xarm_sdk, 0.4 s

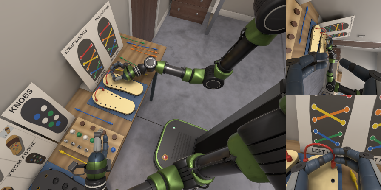R 665 -90 887, 98 11 -16, 14 -97 18, 0, tips 0 -9 130, 12 8 131, -12 9 131. L 479 275 1050, 41 -87 -27, 5 -27 96, 27, tips 0 22 129, 12 -21 131, -12 -21 131. Base. Camera 304 363 1586, 16 -46 -87, -93 -37 3
right.set_servo_cartesian([664.7, -89.8, 887.2, 132.7, -76.1, 54.6])
right.set_gripper_position(0)
right.move_thumb(0.0, -8.6, 130.1)
right.move_index(11.5, 7.7, 131.1)
right.move_middle(-11.5, 8.6, 131.1)
left.set_servo_cartesian([479.2, 275.2, 1050.3, 105.4, -4.0, 24.4])
left.set_gripper_position(180)
left.move_thumb(0.0, 22.5, 129.4)
left.move_index(11.5, -21.2, 130.8)
left.move_middle(-11.5, -21.4, 130.6)
base.move(0.0, 0.0, 0.0)

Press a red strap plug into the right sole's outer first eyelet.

right.set_servo_cartesian([663.0, -91.0, 880.3, 132.9, -76.2, 54.5])
right.set_gripper_position(3)
right.move_thumb(0.0, 0.7, 124.0)
right.move_index(11.5, 0.7, 127.0)
right.move_middle(-11.5, 0.6, 127.1)
left.set_servo_cartesian([479.2, 275.3, 1050.3, 105.4, -4.0, 24.4])
left.set_gripper_position(181)
left.move_thumb(0.0, 22.7, 129.3)
left.move_index(11.5, -21.6, 130.6)
left.move_middle(-11.5, -21.5, 130.5)
